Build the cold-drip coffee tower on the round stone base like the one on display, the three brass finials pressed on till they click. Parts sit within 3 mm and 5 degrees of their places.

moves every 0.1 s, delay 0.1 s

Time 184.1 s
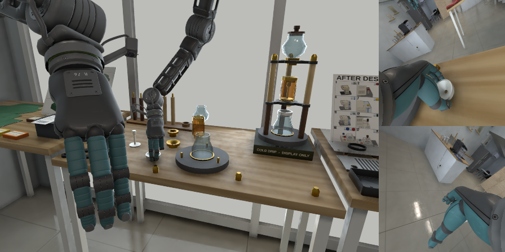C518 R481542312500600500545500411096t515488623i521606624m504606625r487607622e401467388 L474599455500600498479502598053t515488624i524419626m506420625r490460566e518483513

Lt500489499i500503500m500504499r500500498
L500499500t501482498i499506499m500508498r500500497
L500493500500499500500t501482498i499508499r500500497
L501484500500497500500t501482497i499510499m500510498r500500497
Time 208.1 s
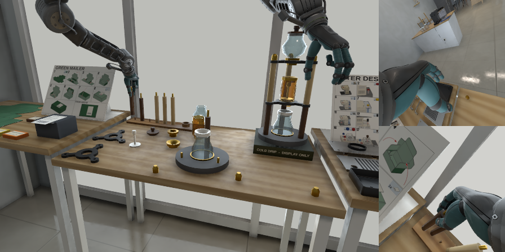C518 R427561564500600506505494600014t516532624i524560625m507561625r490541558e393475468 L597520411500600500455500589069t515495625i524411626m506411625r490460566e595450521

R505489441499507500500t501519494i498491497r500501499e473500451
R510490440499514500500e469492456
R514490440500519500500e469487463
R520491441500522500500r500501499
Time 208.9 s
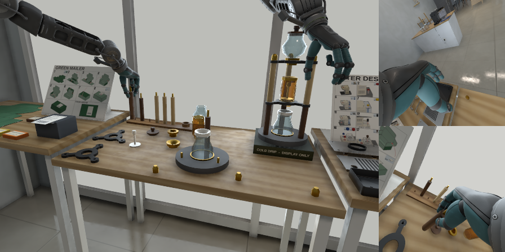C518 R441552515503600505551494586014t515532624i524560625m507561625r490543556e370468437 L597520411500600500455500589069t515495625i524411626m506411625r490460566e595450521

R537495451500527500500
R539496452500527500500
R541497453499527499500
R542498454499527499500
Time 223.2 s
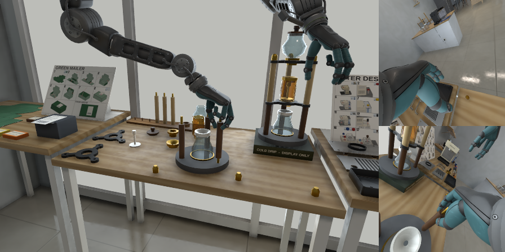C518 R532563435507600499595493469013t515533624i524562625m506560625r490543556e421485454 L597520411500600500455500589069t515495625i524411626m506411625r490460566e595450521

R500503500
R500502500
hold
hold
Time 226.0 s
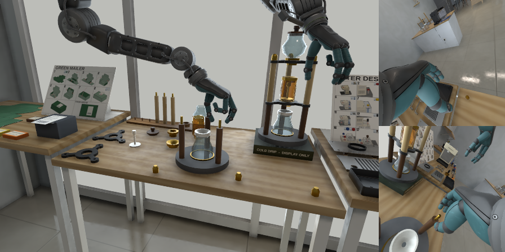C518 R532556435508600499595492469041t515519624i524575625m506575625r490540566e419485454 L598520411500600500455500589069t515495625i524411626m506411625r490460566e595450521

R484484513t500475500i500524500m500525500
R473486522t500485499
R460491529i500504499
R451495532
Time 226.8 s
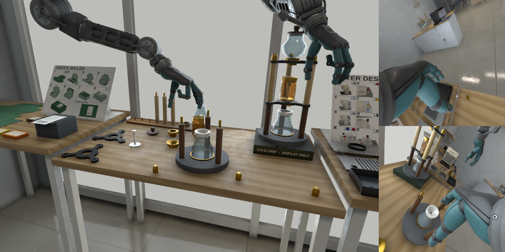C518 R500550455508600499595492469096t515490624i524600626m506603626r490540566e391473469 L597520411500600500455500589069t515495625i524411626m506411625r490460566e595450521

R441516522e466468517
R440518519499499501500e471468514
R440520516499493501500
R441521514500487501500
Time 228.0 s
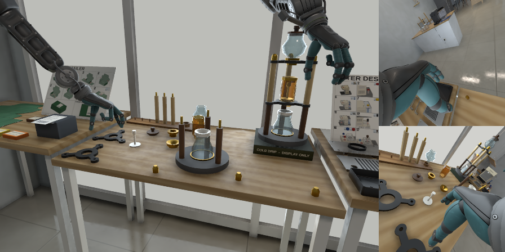C518 R422576468504600501595496532096t515490624i524600626m506603626r490540566e356452444 L597520411500600500455500589069t515495625i524411626m506411625r490460566e595450521

R457532486500480501500
R470535489500483501500
R485531494500488501500
R495523497500493501500e514517502
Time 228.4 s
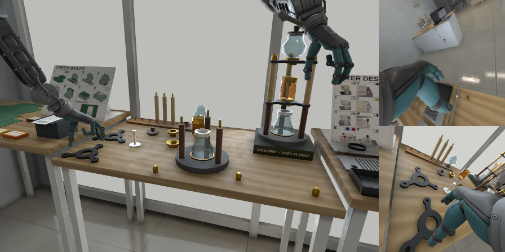C518 R405590463502600501582498557096t515490624i524600626m506603626r490540566e359457433 L597520411500600500455500589069t515495625i524411626m506411625r490460566e594450521

R499512500
R500504501500499500500
hold
hold
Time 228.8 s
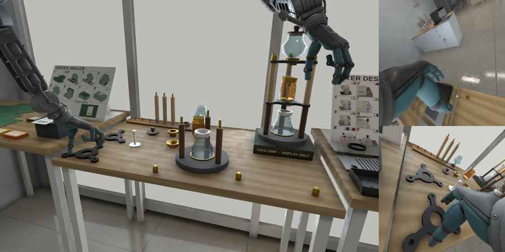C518 R405594462502600501579498561096t515490624i524600626m506603626r490540566e363461434 L597520411500600500455500589069t515495625i524411626m506411625r490460566e595450521

hold
hold
R500505500
R500510501
R500512501
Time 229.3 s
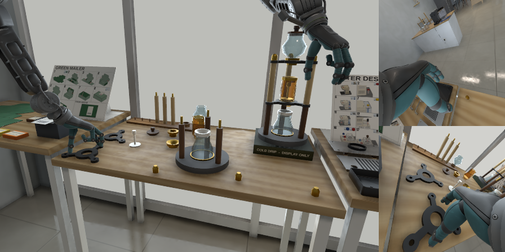C518 R405595462502600501579498561096t515490624i524600626m506603626r490540566e364462434 L597520411500600500455500589069t515495625i524411626m506411625r490460566e595450521

R500511501
R500509500
R501506500t500506501i500499500m500496500
hold
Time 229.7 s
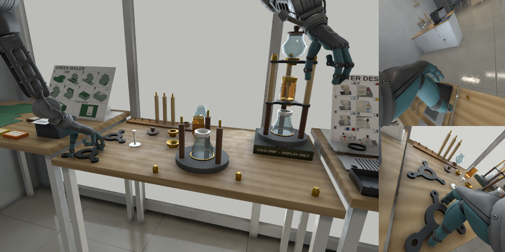C518 R405600463502600501579498561096t515490624i524600626m506603626r490540566e367466437 L597520411500600500455500589069t515495625i524411626m506411625r490460566e595450521

Rt500506500i500500499m500496500
Rt500505500i500503498m500495500
Rt500506500
Rt500507500m500495500
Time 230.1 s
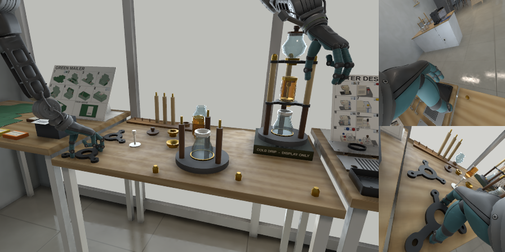C518 R405600463502600501579498561088t515495624i523596627m506599625r490540566e368466437 L597520411500600500455500589069t515495625i524411626m506411625r490460566e595450521

Rt500507501i500508498m500495500
Rt500508501m500495500
R501501500500500500500t500508501m500495500
Rt500507500m500499500
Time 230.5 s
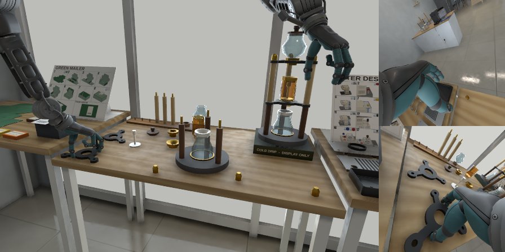C518 R405600463501600501579498561085t515498624i523601626m506594625r490540566e368466437 L597520411500600500455500589069t515495625i524411626m506411625r490460566e595450521

Rt501508501i500498501m500497500
Rt501522500i500490502m500489499r500501498
Rt502535497i499484503m500482498r500500497
Rt502539496i499484503m500481498r500500497
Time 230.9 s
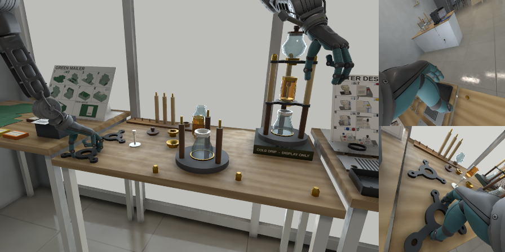C518 R404600463501600501579499561079t515502624i523597627m506593625r490541565e367466437 L597520411500600500455500589069t515495625i524411626m506411625r490460566e595450521

Rt502539495i500489501m500477497r500500497
Ri500490500m500474496r500500497e503502493
Rt501538494r500500497e504503486
Rr500500497e504503484
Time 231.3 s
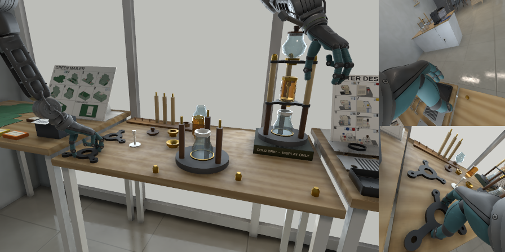C518 R405600463501600501579499561074t516504625i523591627m506594625r490540561e368466435 L597520411500600500455500589069t515495625i524411626m506411625r490460566e595450521

Re505503485
Rr500501498e506503486
Re506503487
R501501501e506503487
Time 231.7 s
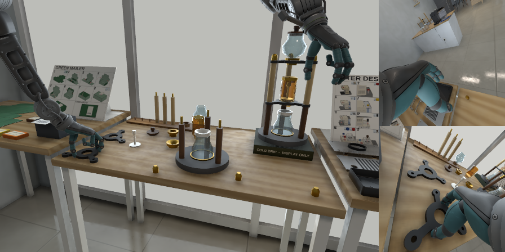C518 R405600463501600501579499561073t516504625i523591627m506594625r490541558e369466429 L597520411500600500455500589069t515495625i524411626m506411625r490460566e595450521

Rr500501498e507503487
Re507503488
Re507503488
Re508504488
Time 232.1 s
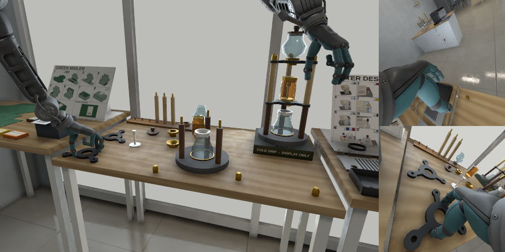C518 R405600463501600501579499561073t516504625i523591627m506594625r490542556e371467423 L597520411500600500455500589069t515495625i524411626m506411625r490460566e595450521

Re508504488
Re509504489
Rt499537494r500501500e510504489
Re511504488
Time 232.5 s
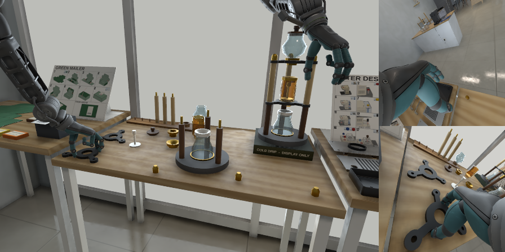C518 R405600463501600501579499561073t516504625i523591627m506594625r490542556e374468418 L597520411500600500455500589069t515495625i524411626m506411625r490460566e595450521

R501501501e512505488
Re513505488
Re514505488
R501501501e515505488
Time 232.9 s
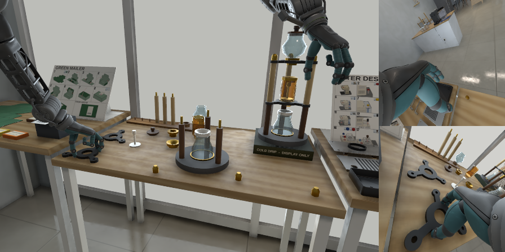C518 R405600463501600501580499561073t515504624i523591627m506594625r490543556e378469413 L597520411500600500455500589069t515495625i524411626m506411625r490460566e595450521

Re517506488
R501501501e519506488
Re521507488
R503498501
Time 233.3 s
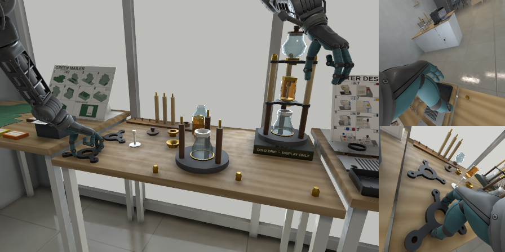C518 R405600463501600501580499561073t515504624i523591627m506594625r490543556e384471408 L597520411500600500455500589069t515495625i524411626m506411625r490460566e594450521

R505492500
R511483499e485487492
R522477495500502500500e479482491
R534471493500508500500
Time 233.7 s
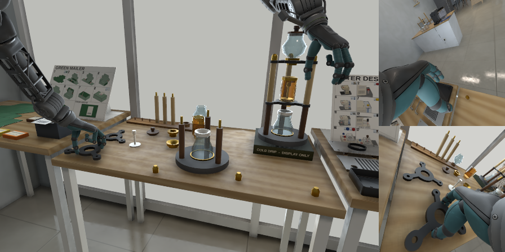C518 R409595462501600501580499560073t515505624i523591627m506594625r490543556e384469404 L597520411500600500455500589069t515495625i524411626m506411625r490460566e595450521

R543466493501517500500
R547463493500524499500
R548463492500526499500
R548464493500526499500
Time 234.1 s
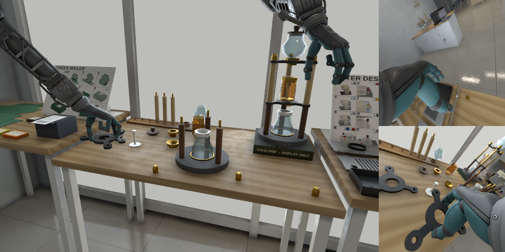C518 R427581459501600501593498537073t515505624i523591627m506594625r490543556e371461407 L597520411500600500455500589069t515495625i524411626m506411625r490460566e595450521

R548465492499527500500
R547467495500528500500
R547468496500528500500
R547469495500528500500
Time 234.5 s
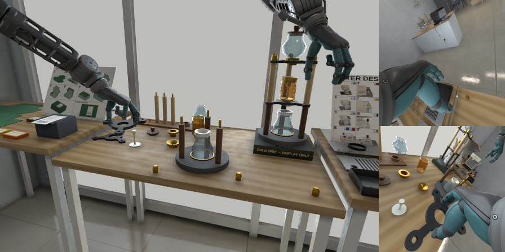C518 R447566456501600500600499497073t515505624i523591627m506594625r490543556e368460410 L597520411500600500455500589069t515495625i524411626m506411625r490460566e595450521

R547470496500528500500
R547472496500528499500
R547473497500528499500
R548475496499528500500
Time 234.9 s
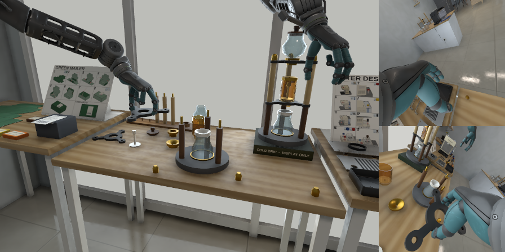C518 R468554453502600500590498457073t515505624i523591627m506594625r490543556e373467417 L597520411500600500455500589069t515495625i524411626m506411625r490460566e595450521

R550477496499528500500
R552479496500528500500
R553482497500528500500
R554486497499528500500
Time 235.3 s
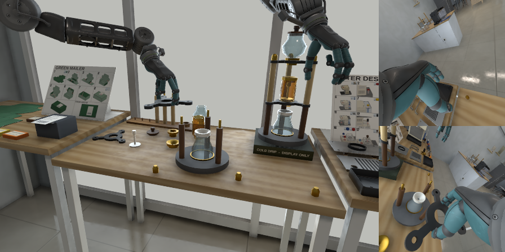C518 R489544451501600499565499424073t515505624i523591627m506594625r490543556e387479432 L597520411500600500455500589069t515495625i524411626m506411625r490460566e595450521

R556493497499527500500
R553502497500526500500
R546513497500523500500
R532520498500519500500e550500511
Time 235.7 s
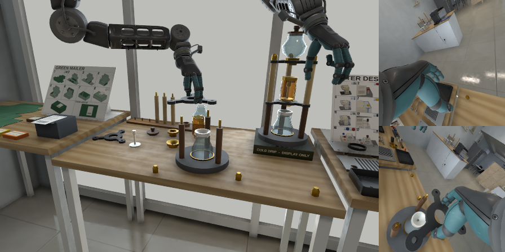C518 R512543450500600498530498405073t515505624i523591627m506594625r490543556e413485449 L598520411500600500455500589069t515495625i524411626m506411625r490460566e595450521

R517521499500513500500e534500495
R506515499500507499500e518501492
R501507500500503499500e507501496
hold
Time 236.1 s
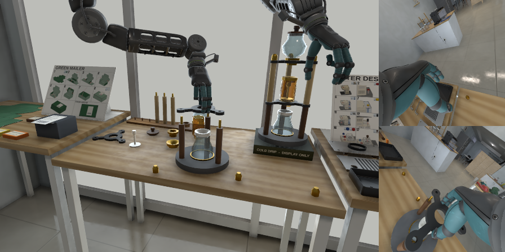C518 R519551449500600498513498401073t515505624i523591627m506594625r490543556e429485451 L597520411500600500455500589069t515495625i524411626m506411625r490460566e595450521

hold
R500500500
R500502501500499501500
R502505501501497503500e506500494
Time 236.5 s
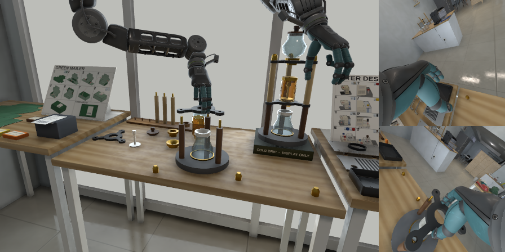C518 R519551449500600498513498401073t515505624i523591627m506594625r490543556e429485450 L597520411500600500455500589069t515495625i524411626m506411625r490460566e595450521

R503506500501496504500e508500491
R502507499e507501491
R500506501e504501494
hold
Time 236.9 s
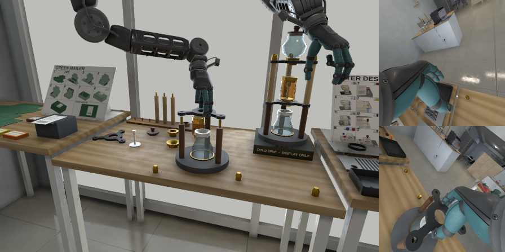C518 R519554449496600499517499401073t515505624i523591627m506594625r490543556e432485447 L597520411500600500455500589069t515495625i524411626m506411625r490460566e595450521

R500500500
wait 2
R500501500e501500497
R499502500e502500494
R499503500e503500493
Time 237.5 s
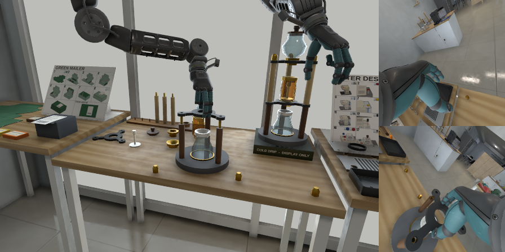C518 R519554450496600499517499401073t515505624i523591627m506594625r490543556e432486446 L597520411500600500455500589069t515495625i524411626m506411625r490460566e595450521

R500504500500501500500e504500493
R500504500t501537495i501492501m499474497
R500503500
hold
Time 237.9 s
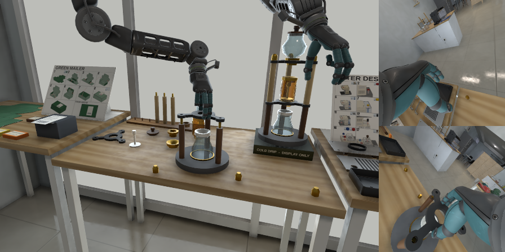C518 R519556449496600498516499401073t515505624i523591627m506594625r490543556e434486444 L598520411500600500455500589069t515495625i524411626m506411625r490460566e595450521

hold
hold
R500502500
R501505500499499500500
R501508500
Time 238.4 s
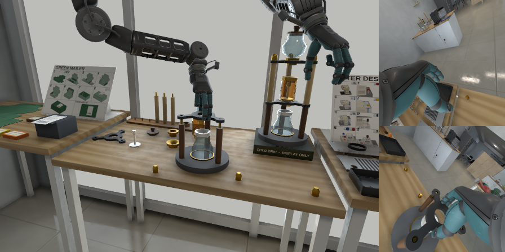C518 R519557449496600499516499401073t515505625i524592627m506595625r490543556e434486444 L597520411500600500455500589069t515495625i524411626m506411625r490460566e595450521

R500509500
R499509500
R500506500
R501504500
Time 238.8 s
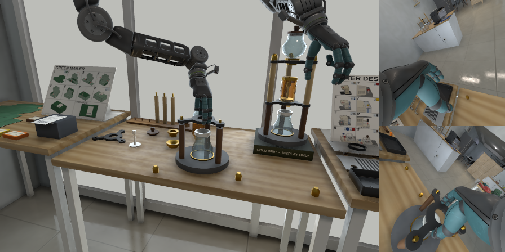C518 R519560449496600498517498401073t515505625i524592627m506595625r490543556e435485444 L597520411500600500455500589069t515495625i524411626m506411625r490460566e595450521

R501503500t501528497i500493501m500479498
Rt500509500i500498500m500493500
Rt500499500i500501500m500501500
Rt500497500i500503500m500503500
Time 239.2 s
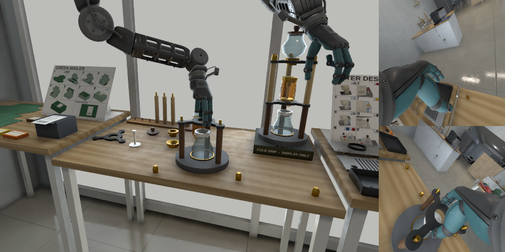C518 R519562450497600498517498401074t515504624i524592627m506595626r490543556e435485445 L597520411500600500455500589069t515495625i524411626m506411625r490460566e595450521

Rt500496500i500505500m500505500
Rt500486499i500508499m500510500r500498504
Rt500489499i500507498m500506500r500499505
Rt500494500m500501500r500499505
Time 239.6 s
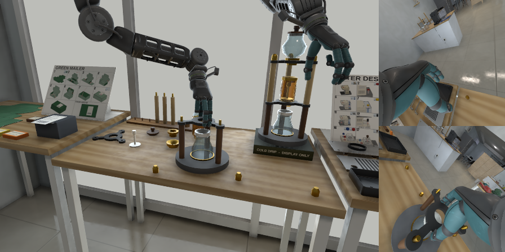C518 R519562450496600498517498401088t515497625i524598627m506601626r490542557e435485445 L597520411500600500455500589069t515495625i524411626m506411625r490460566e595450521

R500499500i500501500r500499506
R500493500
R499487501t500507501i500494500m500495500r500499504
R498483510500495500500t500512501i500490500m500489500
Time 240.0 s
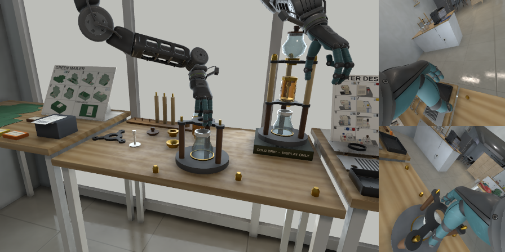C518 R519561449496600498517498401096t515491624i524602625m506603626r490541564e435485445 L597520411500600500455500589069t515495625i524411626m506411625r490460566e595450521

R496481521500490500500i500490499m500489499e491501498
R493481537500484500500t500505501i500500501m500498500e487501504
R492482550500479499500t500496499i500498500m500497500e482500515
R489485560500475499500t500498498
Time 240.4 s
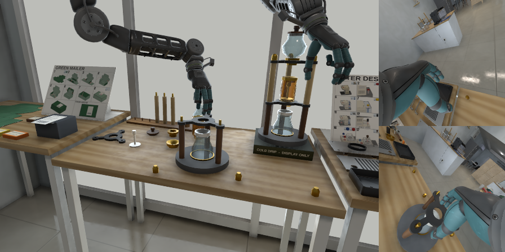C518 R518553458497600497530498405075t515502626i524593626m506592625r490540566e431486445 L598520411500600500455500589069t515495625i524411626m506411625r490460566e595450521

R490488562500472499500t500498499i500500499
R492496561501471499500t500501499i500500499
R495505560501471499500t500505501i500497500m500497500
R501519557501471499500t501519500i499490500m500491499r500500498e498495523
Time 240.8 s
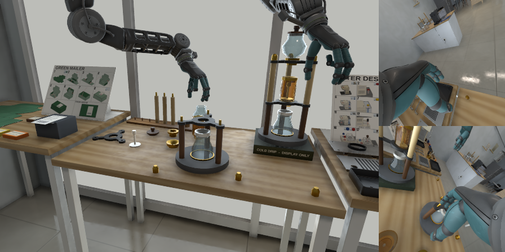C518 R514548484500600497565498424076t515500625i524592625m506590625r490540566e425485451 L597520411500600500455500589069t515495625i524411626m506411625r490460566e595450521

R507531550501472499500t500503500i500498500m500499500r499500500e497492533
R508539539501476499500t500497499i500503500m500504500r500500501e502491531
R507541525501480499500r500500501e508492522
R505534512501486500500e510495511
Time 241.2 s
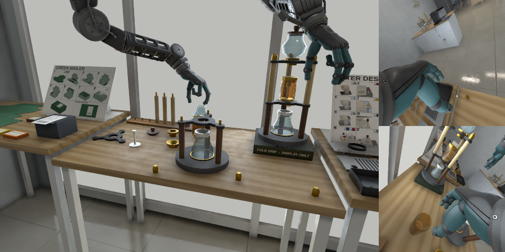C518 R516559506502600497590497456065t515507625i524588625m506588625r490540566e426483462 L597520411500600500455500589069t515495625i524411626m506411625r490460566e595450521

R502518504
R501506499501499500500t500499500
R500501499
hold
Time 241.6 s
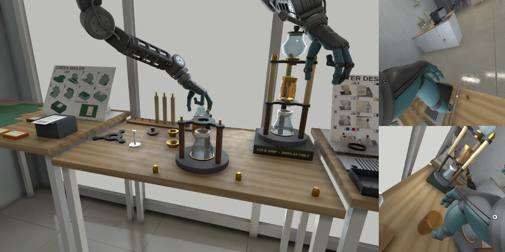C518 R517568509502600498595498468072t515504624i524590626m506590625r490540566e429481465 L597520411500600500455500589069t515495625i524411626m506411625r490460566e595450521

hold
R500502500500493500500
R500504500500486500500e494503492
R500504499500483500500e492503494
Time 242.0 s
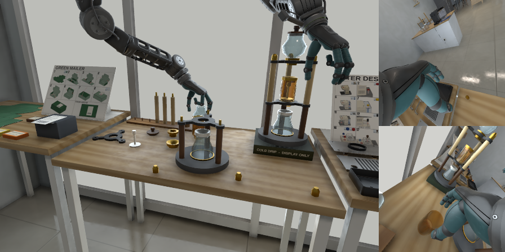C518 R517569509502600499596498471072t515503624i524590626m506590625r490540566e428482464 L597520411500600500455500589069t515495625i524411626m506411625r490460566e595450521

R500504499500483499500
R500504500500484499500
R501504499500484500500
R500504500500483500500e500503490
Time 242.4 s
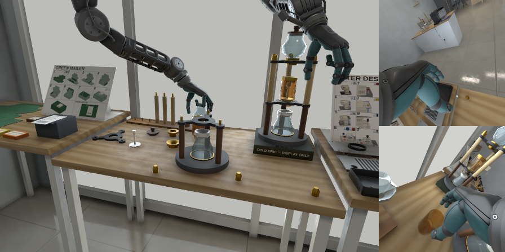C518 R517571509503600499600497496072t515503624i524590626m506590625r490540566e426483460 L597520411500600500455500589069t515495625i524411626m506411625r490460566e595450521

R500504500500483500500e499502492
R500504500500484500500e503503489
R501505500499485500500t500505500i500496500m500495500
R501512499500490500500
